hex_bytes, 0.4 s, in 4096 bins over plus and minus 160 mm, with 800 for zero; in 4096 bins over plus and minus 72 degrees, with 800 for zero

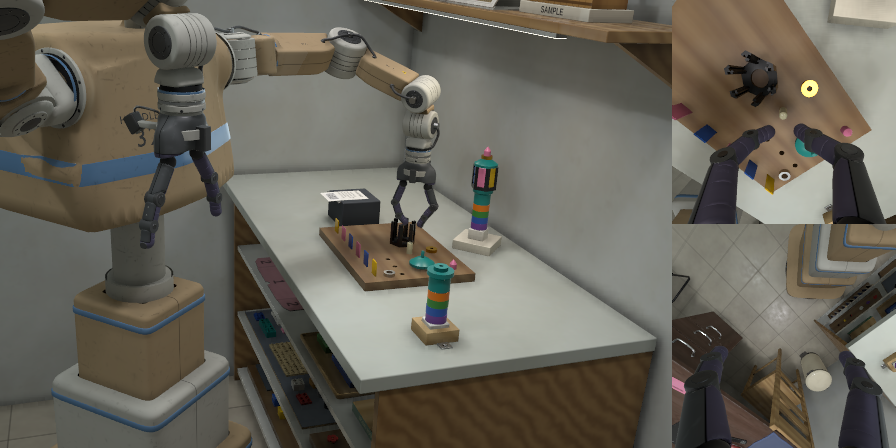R -187 346 959, 0 100 0, 45 0 90, 126, tips 0 -74 146, 0 74 147. L 211 595 1721, 0 100 0, 93 0 -36, 21, tips 0 20 146, 0 -18 146. Base. Camera 701, 2 34 94, 100 -5 0

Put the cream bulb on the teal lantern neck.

8008008008008008000008008008008008008007F97F58B9800800800D35800800800800800800800800800
